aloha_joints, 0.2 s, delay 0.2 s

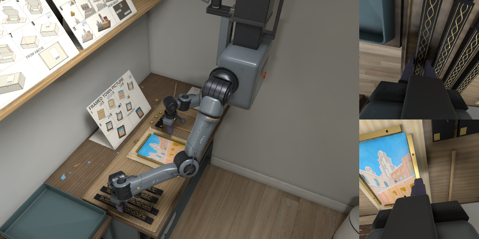R joints 5 -5 -46 92 0 -99 47, 341 65 82, 0 0 -100, 0 -100 0, 0. L joints 4 28 38 65 -79 -70 35, 341 585 31, 0 0 -100, 0 -100 0, 29. Torso joints 556. Base. Camera -240 1229 1370, 30 -67 -68, -90 -43 2
[0.072, 0.494, 0.666, 1.128, -1.371, -1.230, 0.611, 0.31, 0.085, -0.083, -0.804, 1.604, -0.009, -1.724, 0.814, 0.00, 0.556, 0.000, 0.000, 0.000]

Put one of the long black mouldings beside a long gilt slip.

[0.020, 0.680, 0.402, 1.144, -1.424, -0.955, 0.878, 0.01, 0.086, -0.083, -0.804, 1.604, -0.008, -1.724, 0.814, 0.00, 0.556, 0.000, 0.000, 0.000]
